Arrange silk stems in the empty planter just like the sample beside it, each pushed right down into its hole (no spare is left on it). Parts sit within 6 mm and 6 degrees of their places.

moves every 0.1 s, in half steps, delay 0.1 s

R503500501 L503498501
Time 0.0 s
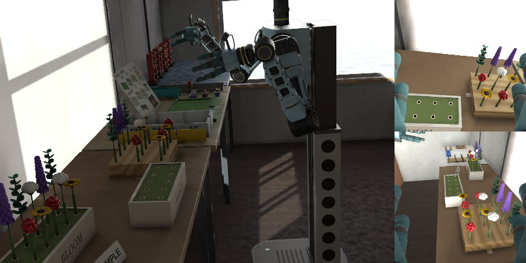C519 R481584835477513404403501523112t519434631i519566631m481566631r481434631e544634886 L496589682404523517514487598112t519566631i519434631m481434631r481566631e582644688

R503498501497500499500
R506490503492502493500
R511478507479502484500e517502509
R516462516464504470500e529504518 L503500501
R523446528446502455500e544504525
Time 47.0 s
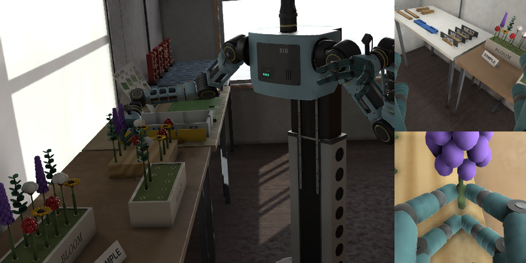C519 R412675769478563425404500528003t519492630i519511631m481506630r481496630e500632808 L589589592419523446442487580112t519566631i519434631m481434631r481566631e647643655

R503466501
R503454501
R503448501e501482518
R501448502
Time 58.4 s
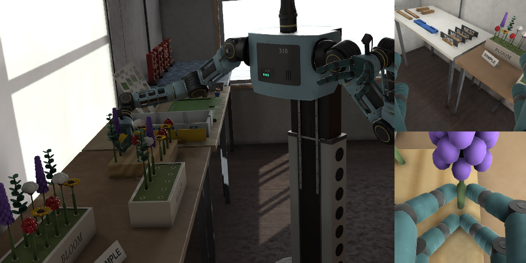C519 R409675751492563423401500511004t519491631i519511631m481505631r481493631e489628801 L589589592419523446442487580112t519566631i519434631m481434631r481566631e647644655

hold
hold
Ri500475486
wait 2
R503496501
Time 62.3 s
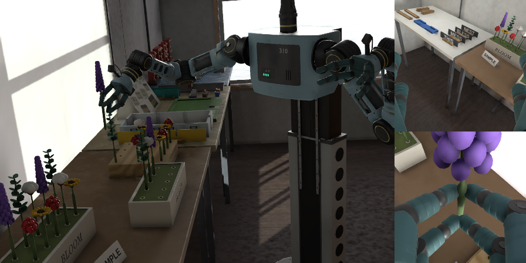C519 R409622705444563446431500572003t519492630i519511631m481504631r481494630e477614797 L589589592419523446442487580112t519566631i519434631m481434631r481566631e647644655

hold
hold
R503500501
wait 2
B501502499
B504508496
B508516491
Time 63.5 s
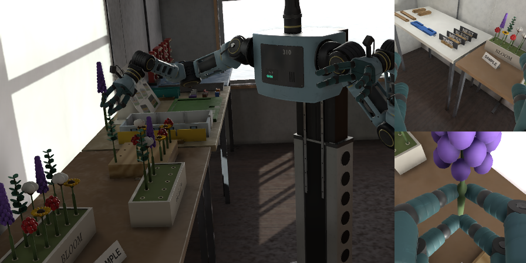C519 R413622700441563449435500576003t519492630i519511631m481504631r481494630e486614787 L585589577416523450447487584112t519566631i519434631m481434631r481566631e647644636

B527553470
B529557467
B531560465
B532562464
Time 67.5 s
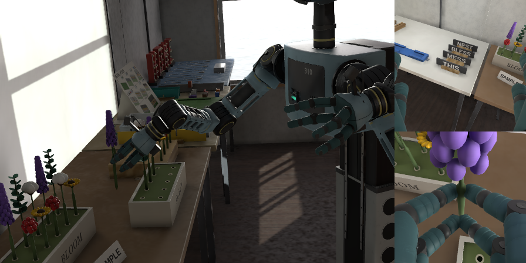C519 R436647619422562503503500600003t519492631i519510630m481504631r481494630e511636683 L547589497405523480476487596112t519566631i519434631m481434631r481566631e625644534

R583546540500532500500e562556495
R558538533501524497500e557548490
R532524523e536528491
hold
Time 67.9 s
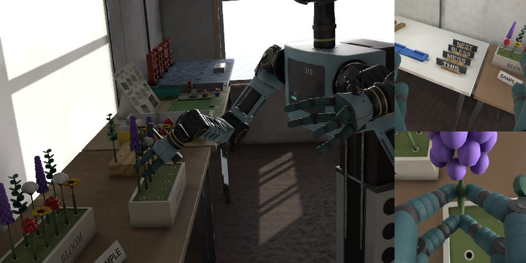C519 R447653625423563514518501598003t519492631i519510630m481504631r481494630e519643683 L547589497405523480476487596112t519566631i519434631m481434631r481566631e625644534

hold
hold
hold
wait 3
R500500504
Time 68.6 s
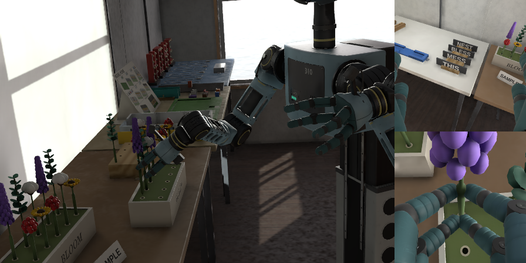C519 R448654626424563515519500598003t519492631i519510630m481504631r481494630e521645682 L547589497405523480476487596112t519566631i519434631m481434631r481566631e625644534

hold
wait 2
R499502503
R498506504e510506494
R499512505e518512492
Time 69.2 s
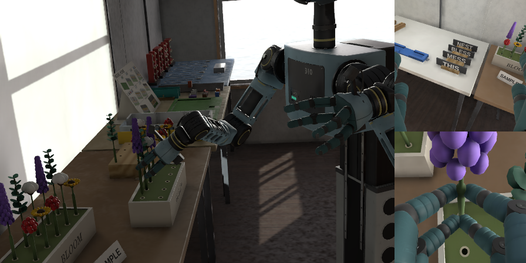C519 R448655626424563515519500598003t519492631i519510630m481504631r481494630e522645682 L547589497405523480476487596112t519566631i519434631m481434631r481566631e625644534

R500518504e521514493
R502518503
R502516503i501475486
R501510502
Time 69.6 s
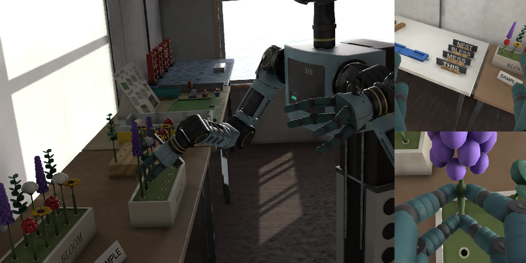C519 R448658626424563515519500598003t519492631i519510630m481504631r481494630e525647682 L547589497405523480476487596112t519566631i519434631m481434631r481566631e625644534

hold
hold
hold
R499504503t499523487i501466477m500468476r500532477
R499510503t499527483i500461471m500464469r500536471
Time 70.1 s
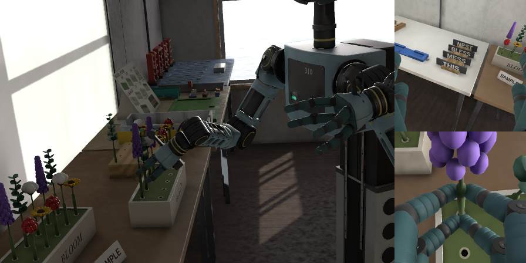C519 R448659626424563515519500598002t519492631i519510630m481504630r481494630e525647682 L547589497405523480476487596112t519566631i519434631m481434631r481566631e625644534

R500520504i500461470m500463468r500537470
R500528504
R499536505
R498540504
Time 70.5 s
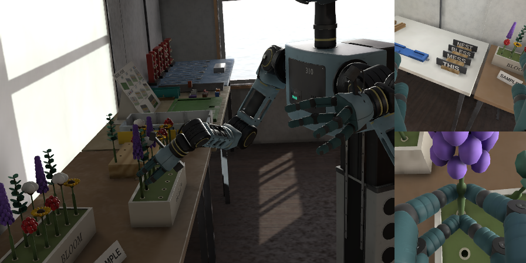C519 R448661626423562515519500598002t519492630i519510630m481503630r481494630e526648682 L548589497405523480476487596112t519566631i519434631m481434631r481566631e625644534

R498542504
R499542503499500498500
R499542503
R499540503
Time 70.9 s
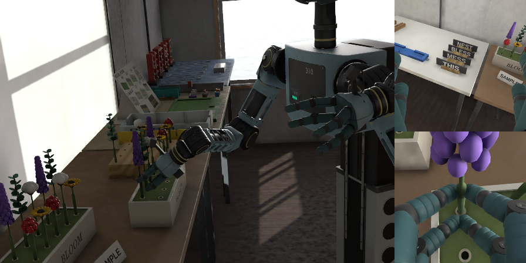C519 R447667626423562515519500598002t519492630i519510630m481503630r481494630e528649682 L548589497405523480476487596112t519566631i519434631m481434631r481566631e625644534

R500532504
hold
Rt500527482i500462471
R498520504
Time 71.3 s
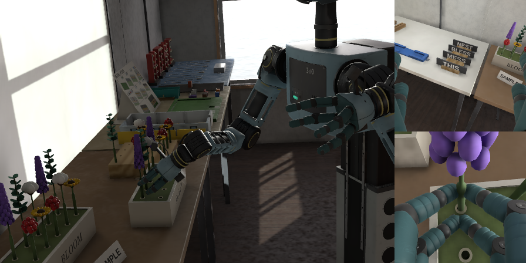C519 R448668626422561515519501598001t519493630i519510630m481503630r481494630e528649683 L548589497405523480476487596112t519566631i519434631m481434631r481566631e625644534

hold
R498518504t499521488i500469480m500471478r500530479
R499508503t499507497i500488495m500489494r500511494
R504498502t500499500i500501500m500501500r500499500
R519496501t500497500i500503500m500503500r500497500
R537494497t500495500i500505500m500505500r500495500
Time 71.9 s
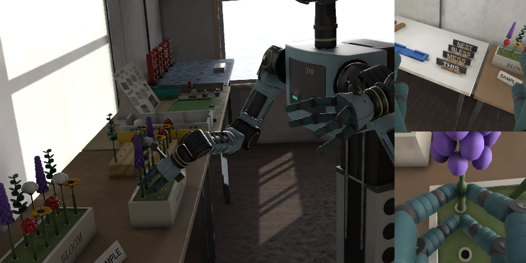C519 R448668626423562515519500598005t520491630i519512630m481505631r481492631e529649683 L547589497405523480476487596112t519566631i519434631m481434631r481566631e625644534

R555486503500502500500t499490500i500510500m500512500r500490500e536516498
R563476517500504500500i500507500m500512500e552522498
R561460546500508500500t499495501i500503501e565526502
R556448574499510498500r500496500e562522515
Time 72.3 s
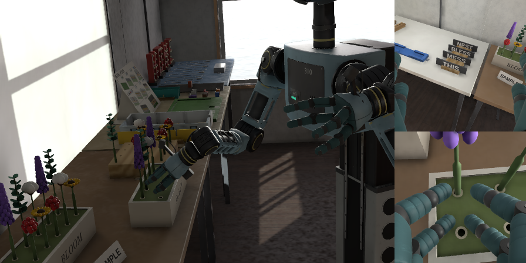C519 R457666627424563516520500598022t519481630i519520631m481516631r481484631e537653683 L547589497405523480476487596112t519566631i519434631m481434631r481566631e625644534

R544442597501514497500e562518520
R533444613501516497500e548510532
R517456622502518499500e537502544
R507468628502516499500e528496560
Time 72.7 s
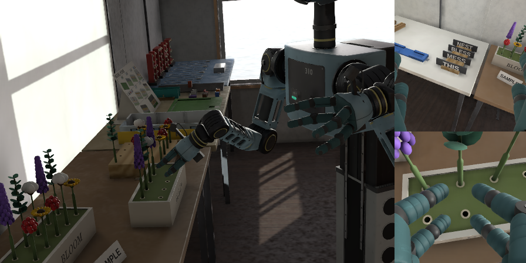C519 R464657641426564520526501597021t519481631i519519631m481519631r481481631e545655686 L547589497405523480476487596112t519566631i519434631m481434631r481566631e625644534

R501478631e530490573
R501484633e541484583
R502494635500500500500e554478589
R502506632500496500500e568470590
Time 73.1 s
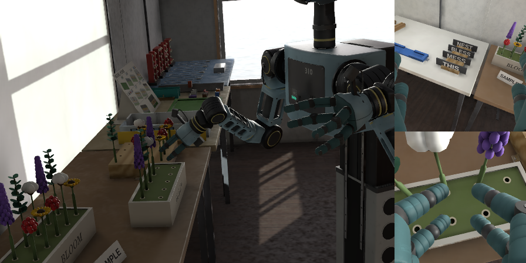C519 R465652663428565524532500595021t519481631i519519631m481519631r481481631e551654698 L547589497405523480476487596112t519566631i519434631m481434631r481566631e625644534

R503520630502492499500
R501532626502492499500
R502544624502492499500e585458560
R500552620500492500500e579456549
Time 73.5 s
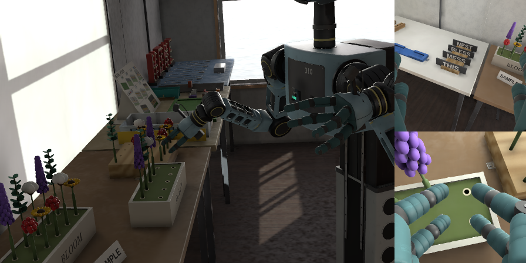C519 R465655686427565521528500596021t519481631i519519631m481519631r481481631e564648713 L547589497405523480476487596112t519566631i519434631m481434631r481566631e625644534

R498558617501492502500e568456542
R497562615501492502500e554460534
R494564610502494499500e536464530
R491560600502494499500e519470528
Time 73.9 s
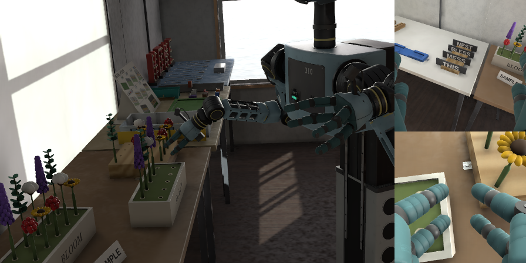C519 R464667709426565517522500598021t519481631i519519631m481519631r481481631e578639723 L547589497405523480476487596112t519566631i519434631m481434631r481566631e625644534

R486546575500496500500
R482530552
R470514529
R465506515
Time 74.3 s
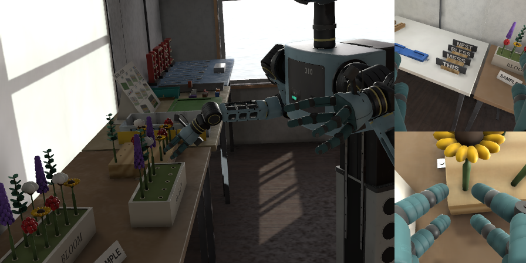C519 R461674722426566515520500598021t519481631i519519631m481519631r481481631e576636726 L547589497405523480476487596112t519566631i519434631m481434631r481566631e625644534

R473502506
hold
R498498501
hold
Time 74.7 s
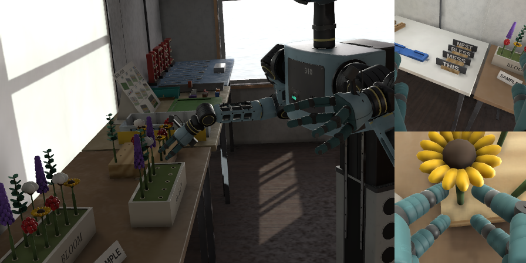C519 R457675723426566515520500598021t519481631i519519631m481519631r481481631e573637727 L547589497405523480476487596112t519566631i519434631m481434631r481566631e625644534

hold
hold
hold
R501500497
hold
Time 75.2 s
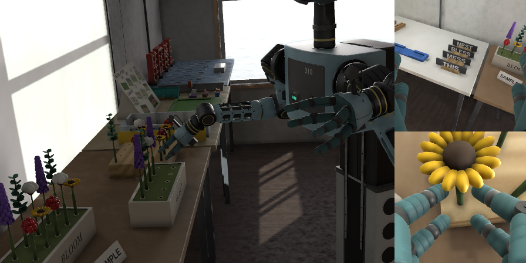C519 R457675723426566515520500598021t519481631i519519631m481519631r481481631e573637726 L547589497405523480476487596112t519566631i519434631m481434631r481566631e625644534

hold
hold
R497500502t500505500i500494500m500496501r500504501
R494500501
R494500501t500505500i500494500m500496500r500504500
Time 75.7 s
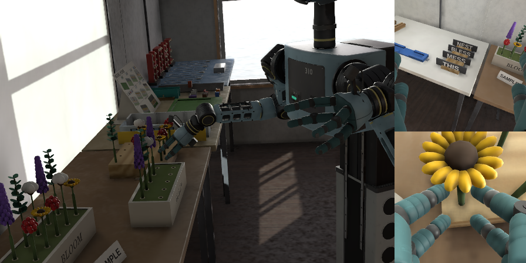C519 R456675723426565515520500598015t519485631i519515631m481517631r481483631e572637726 L547589497405523480476487596112t519566631i519434631m481434631r481566631e625644534

Rt500505500i500494500m500494500r500506500
Rt500505500i500494500m500494500r500506500
Rt500505500i500494500
Rt500501500i500499500m500494500r500506500
